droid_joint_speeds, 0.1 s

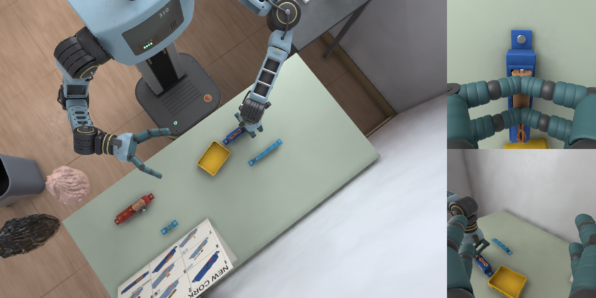R joints -16 23 32 144 -92 60 -125, 423 -221 330, 74 67 -8, 67 -74 4, 112, tips 19 -66 131, 19 66 131, -19 66 131, -19 -66 131. L joints 77 27 -99 87 -101 76 61, 481 95 33, 0 2 -100, 100 -2 0, 0, tips 19 4 106, 19 -5 106, -19 -5 106, -19 5 106. Torso joints 690. Base. Camera 625 -144 1221, -11 8 -99, 62 78 0

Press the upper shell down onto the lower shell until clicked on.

[-0.03, -0.02, 0.02, 0.03, 0.01, 0.01, -0.01, 0.00, 0.000, 0.000, 0.000, 0.000, 0.000, 0.000, 0.000, 0.000, 0.000, 0.000, 0.000, 0.000, 0.04, 0.02, 0.02, 0.09, 0.01, 0.05, 0.05, 1.00, 0.000, 0.000, 0.000, 0.000, 0.000, 0.000, 0.000, 0.000, 0.000, 0.000, 0.000, 0.000, 0.002, 0.000, 0.000, 0.00]
